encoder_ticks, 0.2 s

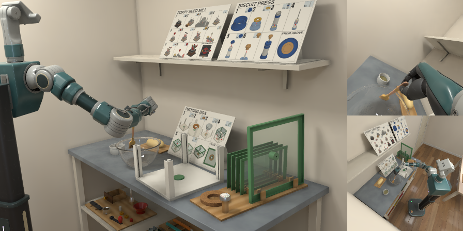R joints 4 57 -4 94 113 -49 -61, 530 -288 248, 32 39 -86, 61 62 50, 0, tips 16 38 124, 17 54 125, 7 45 63, -10 43 56, -22 41 51. Torso joints 907. Base. Camera -1130 -1194 710, 90 37 -23, 36 -93 -5
2097,2693,2000,3115,3328,1494,1351,0,16,38,124,17,54,125,7,45,63,-10,43,56,-22,41,51,907,0,0,2048

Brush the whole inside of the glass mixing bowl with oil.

2156,2708,1935,3106,3282,1479,1401,0,18,49,121,19,41,120,7,44,63,-10,43,56,-21,41,52,907,0,0,2048
